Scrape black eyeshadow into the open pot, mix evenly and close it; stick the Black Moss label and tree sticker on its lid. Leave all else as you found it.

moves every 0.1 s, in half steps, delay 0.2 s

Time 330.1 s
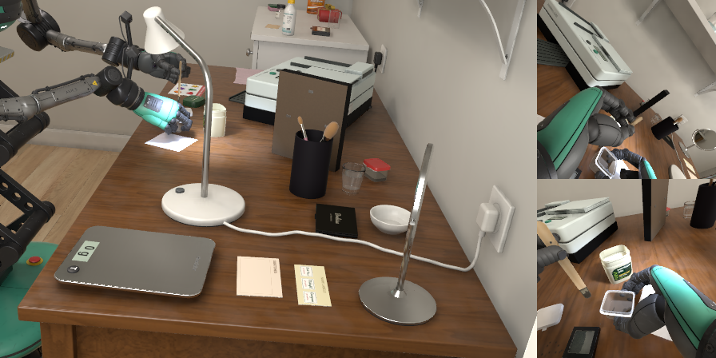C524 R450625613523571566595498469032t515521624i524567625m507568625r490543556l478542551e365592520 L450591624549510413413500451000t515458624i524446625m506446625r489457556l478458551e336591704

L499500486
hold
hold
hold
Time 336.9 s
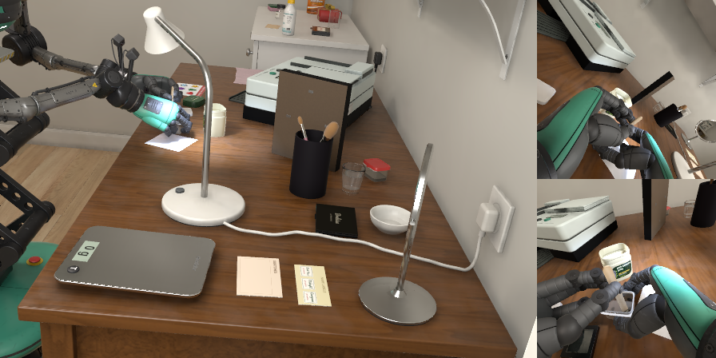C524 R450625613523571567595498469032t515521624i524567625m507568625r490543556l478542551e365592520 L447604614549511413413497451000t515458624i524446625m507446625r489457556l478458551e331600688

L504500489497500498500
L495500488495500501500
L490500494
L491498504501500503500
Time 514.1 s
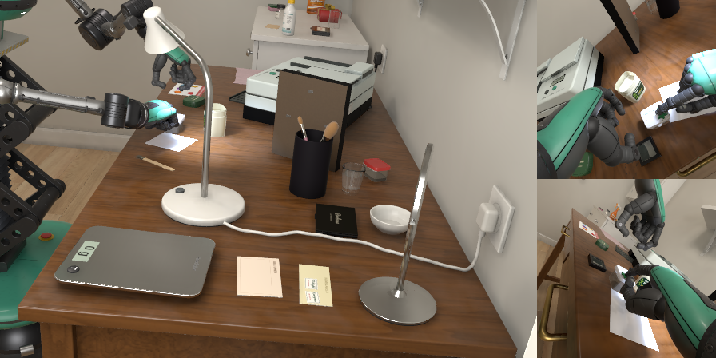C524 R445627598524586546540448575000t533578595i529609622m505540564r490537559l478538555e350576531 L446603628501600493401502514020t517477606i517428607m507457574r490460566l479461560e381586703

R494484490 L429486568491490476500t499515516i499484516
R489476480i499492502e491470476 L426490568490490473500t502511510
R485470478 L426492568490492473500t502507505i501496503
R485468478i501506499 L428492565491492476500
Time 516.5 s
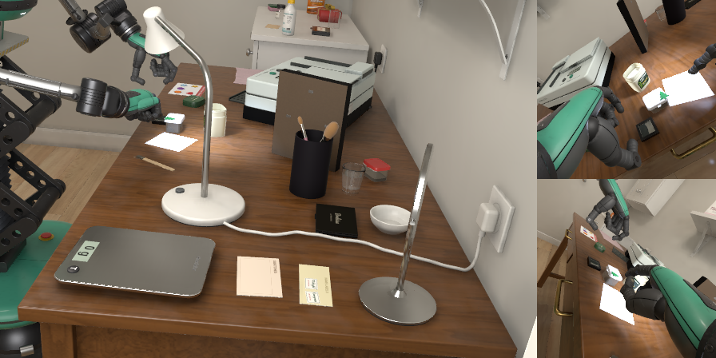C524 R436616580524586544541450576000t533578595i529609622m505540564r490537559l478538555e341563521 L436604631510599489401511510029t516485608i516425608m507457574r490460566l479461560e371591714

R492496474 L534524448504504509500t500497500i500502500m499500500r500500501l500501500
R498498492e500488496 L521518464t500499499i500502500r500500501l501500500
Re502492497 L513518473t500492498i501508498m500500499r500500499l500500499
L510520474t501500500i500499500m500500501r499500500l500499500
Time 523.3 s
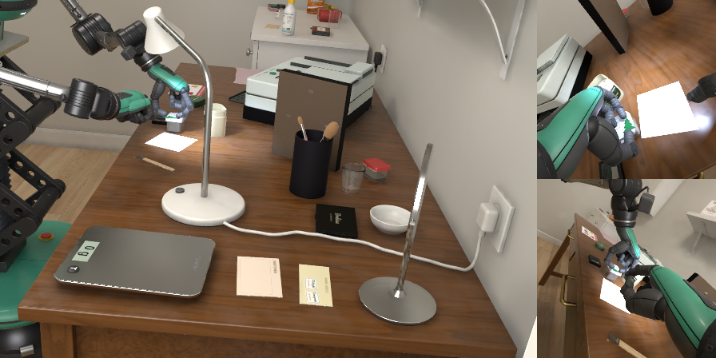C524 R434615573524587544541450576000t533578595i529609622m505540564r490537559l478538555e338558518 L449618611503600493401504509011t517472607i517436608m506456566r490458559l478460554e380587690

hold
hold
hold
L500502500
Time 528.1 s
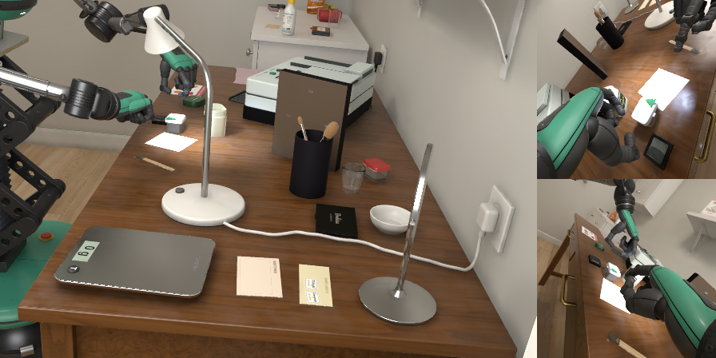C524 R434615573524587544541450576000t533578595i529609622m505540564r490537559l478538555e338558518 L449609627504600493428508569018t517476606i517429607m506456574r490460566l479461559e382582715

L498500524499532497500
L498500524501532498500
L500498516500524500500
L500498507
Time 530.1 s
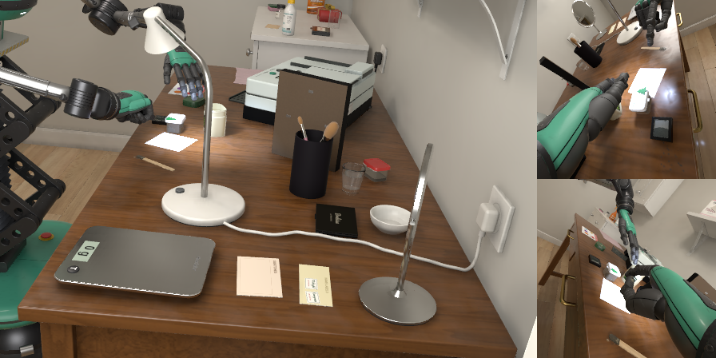C524 R434615573524587544541450576000t533578595i529609622m505540564r490537559l478538555e338558518 L449608634504600492454509588025t559398574i527360601m504355610r483365607l458385592e383578722

Lt480513509m501549440r505561438l516564458
Lt487507503i500510505l514529453
Lt495503500m500500488l504504476
Lt499503500m500500496
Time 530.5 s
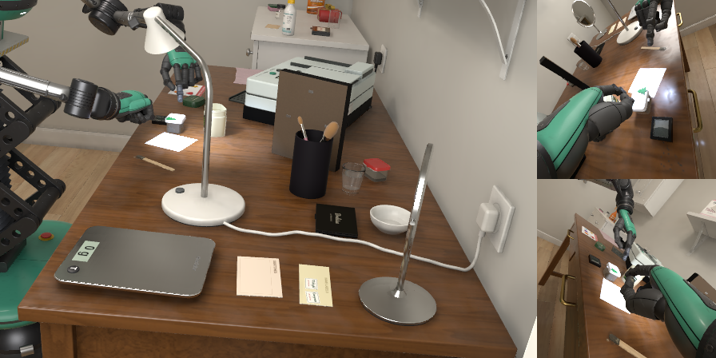C524 R434615573524587544541450576000t533578595i529609622m505540564r490537559l478538555e338558518 L449608634504600492453509588000t536418594i529387620m506460571r490463568l478463571e383578722

Lt500503501l500500498
Lt500502501
Rt500498502i499500500 Lt500501500
Rt499486514i496500501m500501501 Lt499500500l500500498
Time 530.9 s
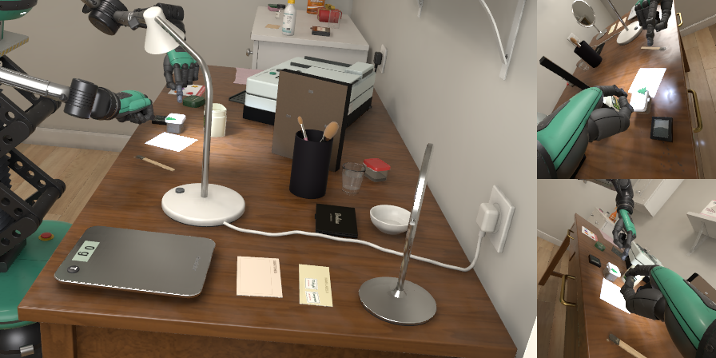C524 R434615573524587544541450576000t533578595i529609622m505540564r490537559l478538555e338558518 L449608634504600492453509588000t534421594i529390621m506460564r490462559l478463557e383578722

Rt494458529i493496502m501501505r500501501l500500501
Rt488435529i490496502m501502507r500502505l501500502
Rt487434516i493495502m501501506r500501505l501501503
Rt489455502i494498501m500502505l501500502
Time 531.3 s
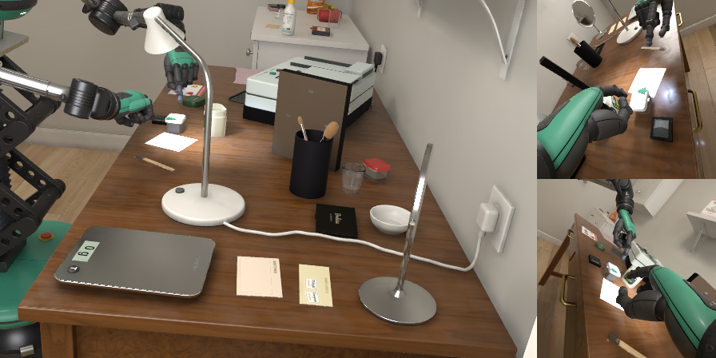C524 R434615573524587544541450576007t530553617i523608623m506541567r490538559l478538555e338558518 L449608634504600492453509588000t533422594i529390621m506460564r490462559l478463555e383578722

Rt493477497i496499500m500502504r500500502
Rt496485496r500501501l500500501
Rm500501501r500501501
Rr500501501
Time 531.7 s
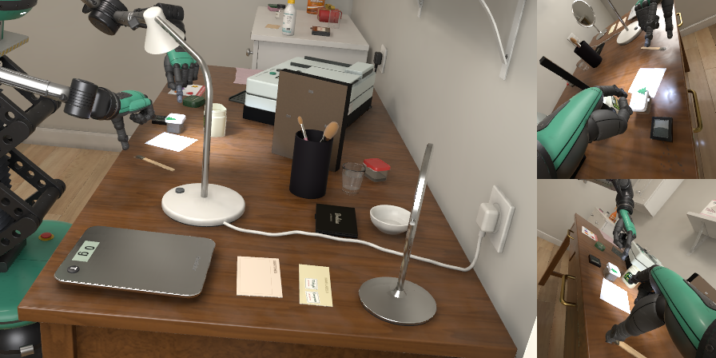C524 R434615573524587544541450576063t516496625i515604624m506543574r490539564l479538558e338558518 L449608634504600492453509588000t533422595i529390621m506460564r490462559l478463555e383578722

Rr500501501l500501501
Rr500501501
hold
hold
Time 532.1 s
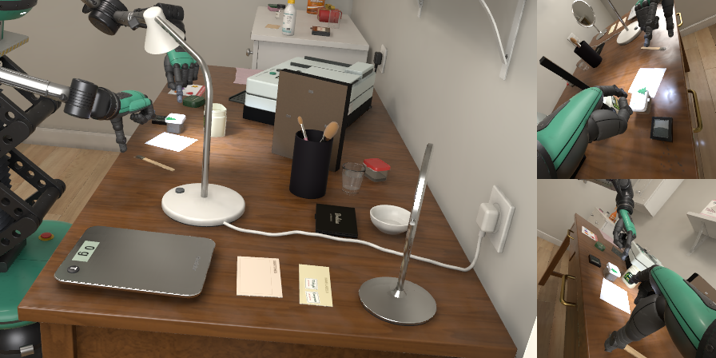C524 R434615573524587544541450576071t515488623i515605624m506544574r490540565l479538559e338558518 L449608634504600492453509588000t533422595i529390621m506460564r490462559l478463555e383578722

hold
hold
hold
hold
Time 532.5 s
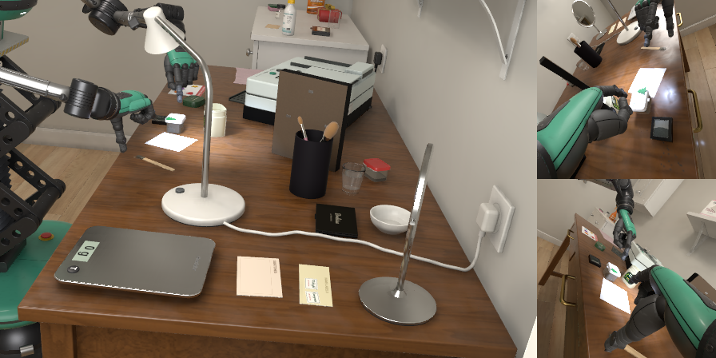C524 R434615573524587544541450576072t515488623i515605624m506544574r490540566l478539559e338558518 L449608634504600492453509588000t533422595i529390621m506460564r490462559l478463555e383578722

hold
hold
hold
hold
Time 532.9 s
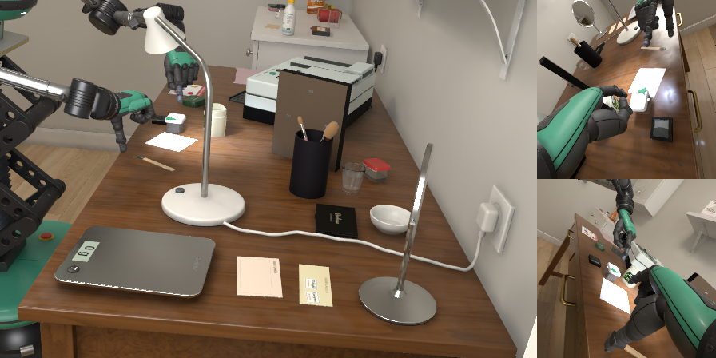C524 R434615573524587544541450576072t515488623i515605624m506544574r490540566l478539559e338558518 L449608634504600492453509588000t533422595i529390621m506460564r490462559l478463555e383578722

hold
hold
hold
hold
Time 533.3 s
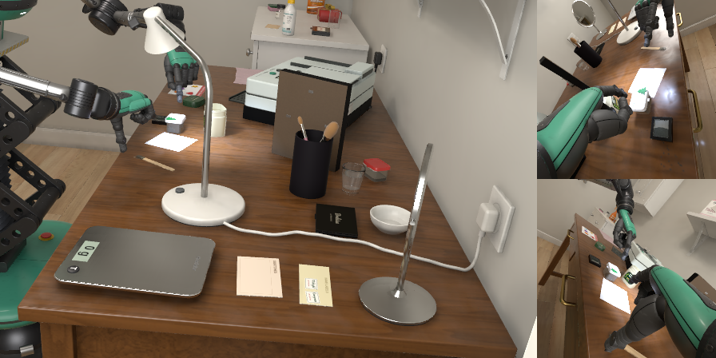C524 R434615573524587544541450576072t515488623i515605624m506544574r490540566l478539559e338558518 L449608634504600492453509588000t533422595i529390621m506460564r490462559l478463555e383578722

hold
hold
hold
hold
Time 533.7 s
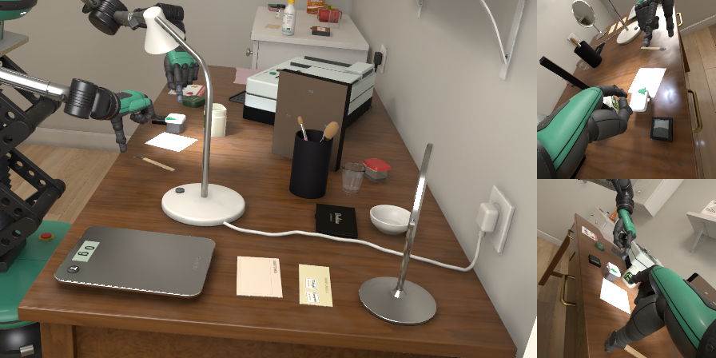C524 R434615573524587544541450576072t515488623i515605624m506544574r490540566l478539559e338558518 L449608634504600492453509588000t533422595i529390621m506460564r490462559l478463555e383578722

hold
hold
hold
hold
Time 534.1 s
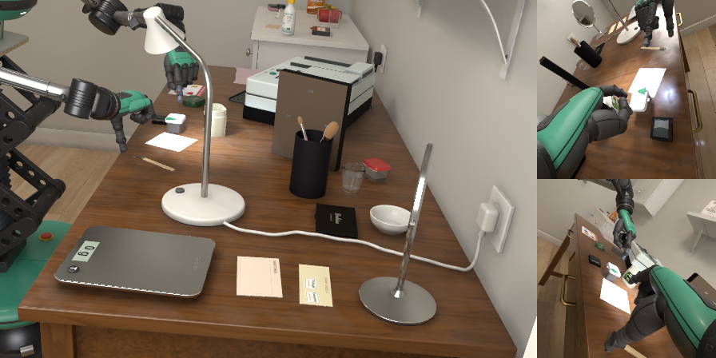C524 R434615573524587544541450576072t515488623i515605624m506544574r490540566l478539559e338558518 L449608634504600492453509588000t533422595i529390621m506460564r490462559l478463555e383578722

hold
hold
hold
hold
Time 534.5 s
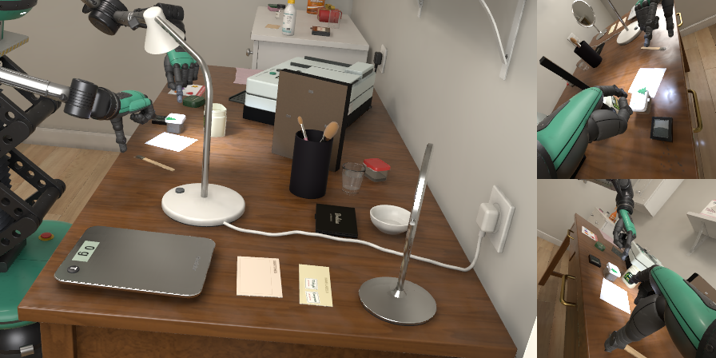C524 R434615573524587544541450576072t515488623i515605624m506544574r490540566l478539559e338558518 L449608634504600492453509588000t533422595i529390621m506460564r490462559l478463555e383578722

hold
hold
hold
hold
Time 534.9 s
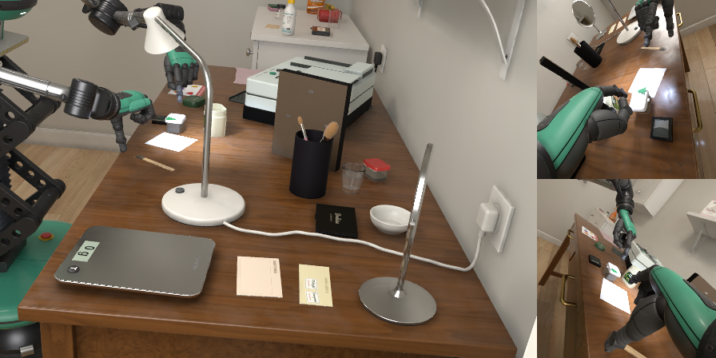C524 R434615573524587544541450576072t515488623i515605624m506544574r490540566l478539559e338558518 L449608634504600492453509588000t533422595i529390621m506460564r490462559l478463555e383578722

hold
hold
hold
hold
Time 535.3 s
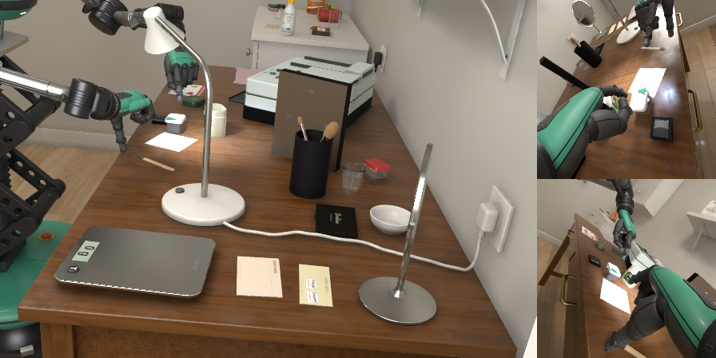C524 R434615573524587544541450576072t515488623i515605624m506544574r490540566l478539559e338558518 L449608634504600492453509588000t533422595i529390621m506460564r490462559l478463555e383578722

hold
R502498513497512505500t499510501i500495501 L500520500
R505496524497524510500t500515501i500489501 L499540502
R507494527496528511500t500515499i500488501 L499538502
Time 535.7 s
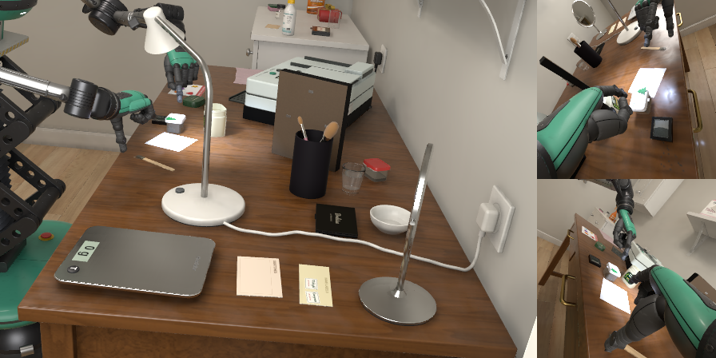C524 R434615573524587544542450576071t515488623i515605624m506544574r490540566l478539559e338558518 L449609634504600492454509588000t533422594i529390621m506460564r490462559l478463555e383578722

R507494527495528513500t500511493i500491499 L497524501
R506494529495530513500t500512485i500491490 L500514500
R507496527496528511500t501510485i501488484 L500510500
R508496523497524510500t501509489i501490484 L500508500
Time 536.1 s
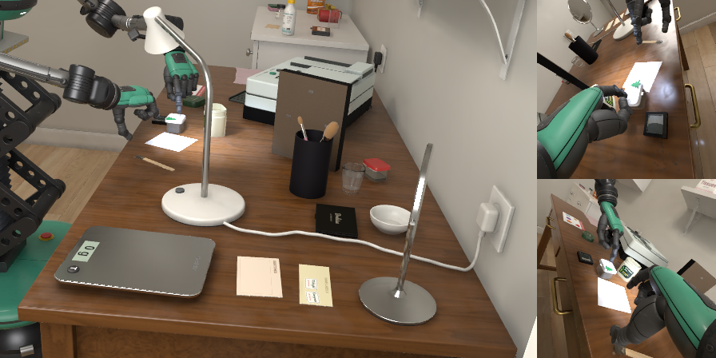C524 R436614578523591535562458567044t515507620i515590625m506544574r490540566l478539559e339552516 L448616634504600492454509588000t533422594i529390621m506460564r490462559l478463555e381580722

R505496519497520510500i501490491 L500506500
R503496515498518508500i500497497 L500506500
R503496515498518508500t500505500i500497500
R505496519498518508500t500502500i500497499e511502502 Li500501501
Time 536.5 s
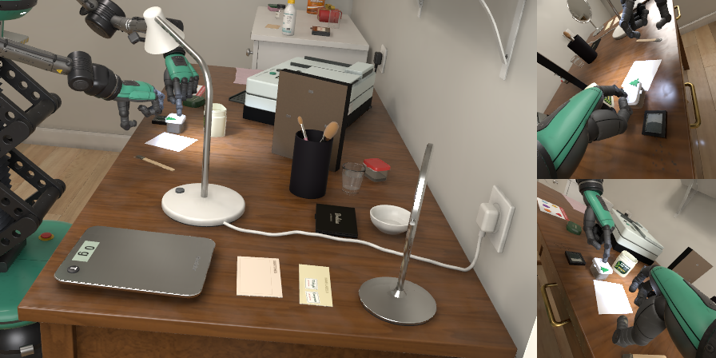C524 R437614583522593529575465556026t516518607i516575608m506544574r490540566l478539559e343546515 L449617634504600492454509588000t533422594i529390621m506460564r490462559l478463555e381581722

R507496520498520508500t500499500i500499500
R510494519497524510500t500501500i500499500
R509496521496528511500t501509498i502490497m500500498r500500499l501500499
R511494525496530511500t500502500i500498500m500499500r499500500l501500500
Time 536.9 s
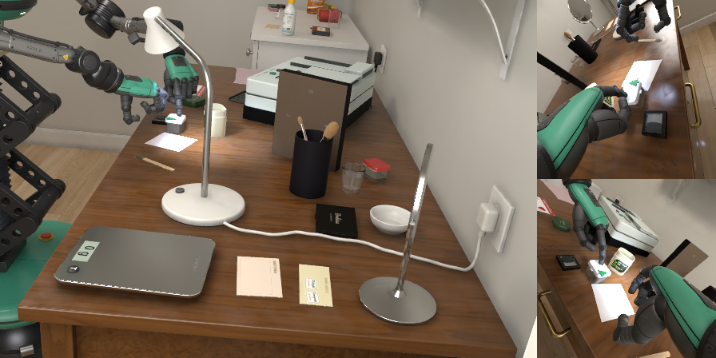C524 R438613587520595525584471546024t516520606i517573607m506544574r490540566l478539559e345546515 L449618634505600492454510588000t533422594i529389621m506460564r490462559l478463555e381581722

R511494525496530511500m500500501
R511494525495530513500t500497501m500500501r500500501l500500501
R510494527495530513500
R508494526494528510500
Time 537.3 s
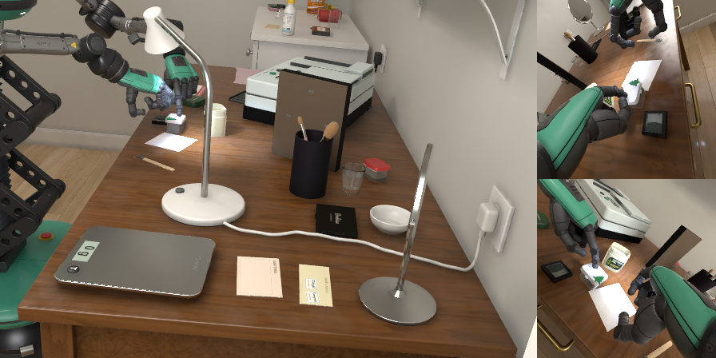C524 R440612592516597518594480527019t516523606i517570607m506543574r490540566l479539559e347556519 L449618634505600491454510588000t533422594i529389621m506460564r490462559l478463555e381581722

R508496526494528510500
R508498526495528513500
R509498524496528514500
R510500522495528513500
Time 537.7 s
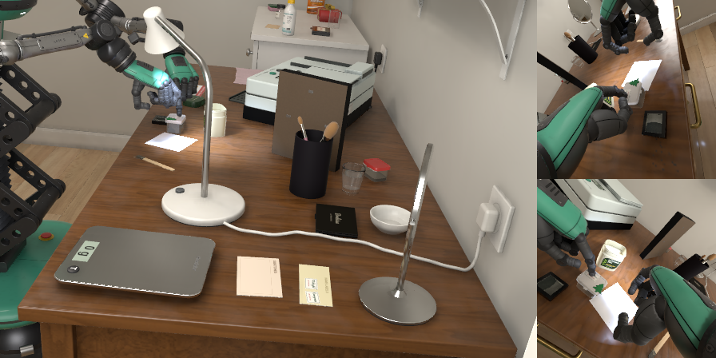C524 R441611598510599511599489506020t517523607i517571608m506543574r490540566l479539560e354567526 L449618634505600491454510588000t533422594i529389621m506460564r490462559l478463555e381581722

R510502522495528513500
R512508528497520510500 Li500502500
R517514535
R519522536
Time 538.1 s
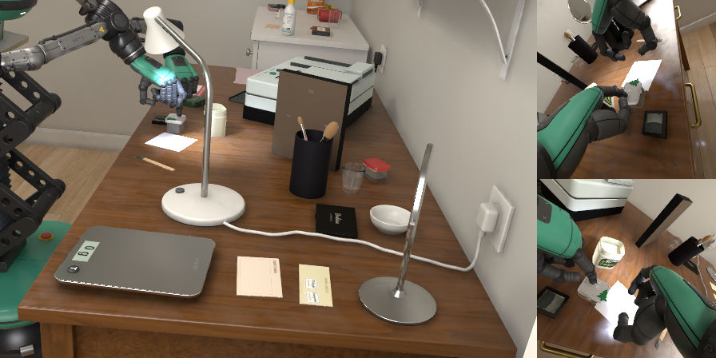C524 R444611603502600507599499485020t517523607i517571608m506543574r490540566l479539560e363576536 L449618634505600491454510588000t533422594i529389621m506460564r490462559l478463555e381581722

R521528533 Li500503501
R513522521
R505508507
R502500501
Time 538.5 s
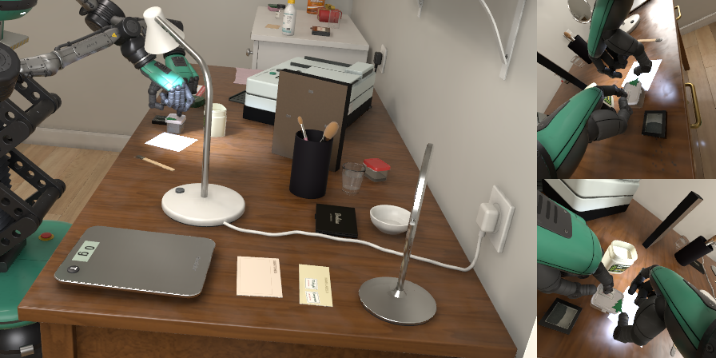C524 R447617610501600507599500484020t517523607i517571608m506543574r490540566l479539560e368580545 L449618634505600492453510588000t533422594i529389621m506460564r490462559l478463555e381581722

hold
hold
Li500503501
hold
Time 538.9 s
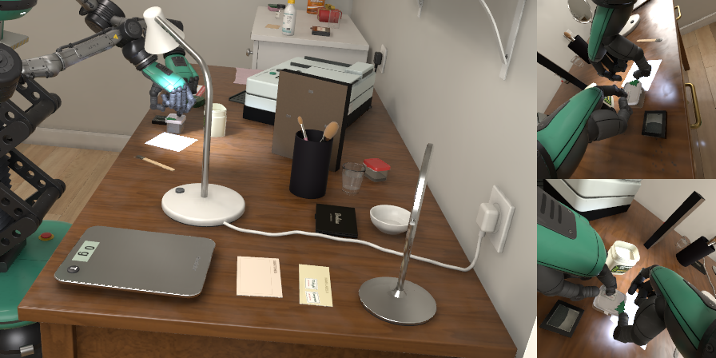C524 R448617610501600507599500484020t517523607i517571608m506543574r490540566l479539560e368581546 L449618634505600492453510588000t533422594i529390621m506460564r490462559l478463555e381581722

Li499504502
hold
hold
hold
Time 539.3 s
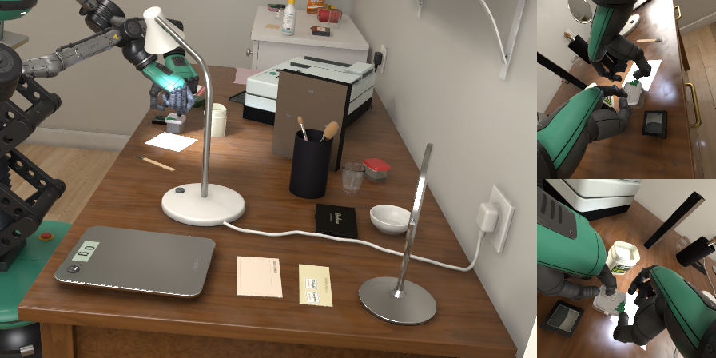C524 R448617610501600507599500484020t517523607i517571608m506543574r490540566l479539560e368581546 L449618634505600492453510588000t533422594i529390621m506460564r490462559l478463555e381581722

Li500503501
hold
hold
hold
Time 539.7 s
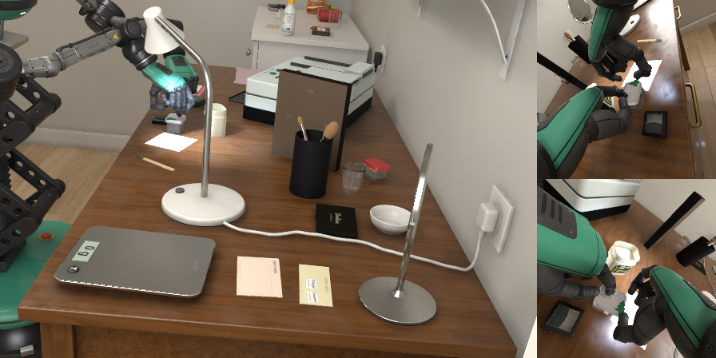C524 R448617610501600507599500484020t517523607i517571608m506543574r490540566l479539560e368581546 L449618634505600491454510588000t533422594i529390622m506460564r490462559l478463555e381581722

hold
hold
hold
Li500502501
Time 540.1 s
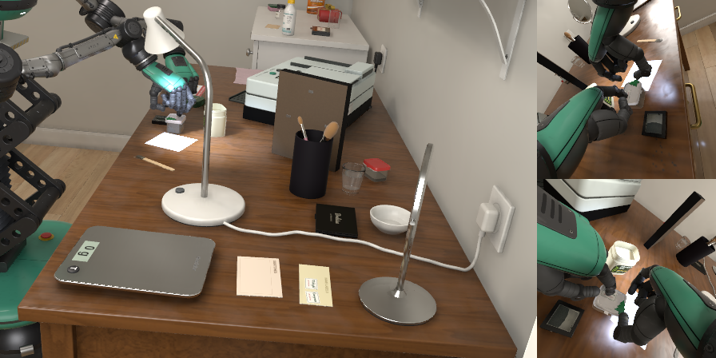C524 R448617610501600507599500484020t517523607i517571608m506543574r490540566l479539560e368581546 L449618634505600491454510588000t533422594i529391622m506460564r490462559l478463555e381581722

hold
R501506498
R500518496499502497500
R500524496
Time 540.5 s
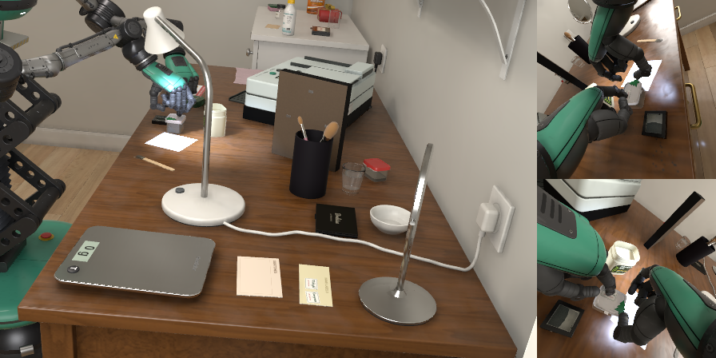C524 R448617610501600507599500484020t517523607i517571608m506543574r490540566l479539560e368581546 L449618634505600491454510588000t533422594i529390622m506460564r490462559l478463555e381581722

R499518497
R500508500
R500506500
Li499502500
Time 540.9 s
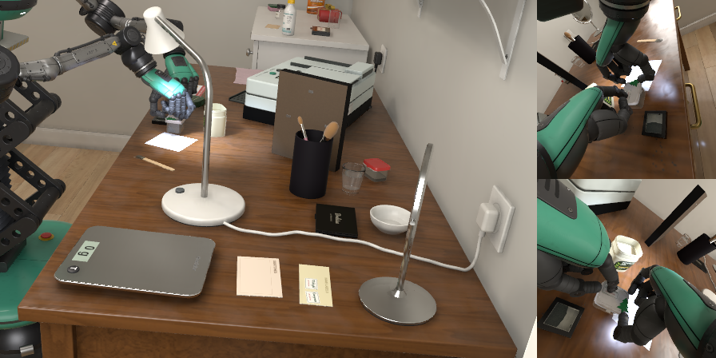C524 R448621610503600506599498483020t517523607i517571608m506543574r490540566l479539560e367582546 L449618634505600491454510588000t533422594i529390622m506460564r490462559l478463555e381581722

R500502500
hold
hold
Li500503501
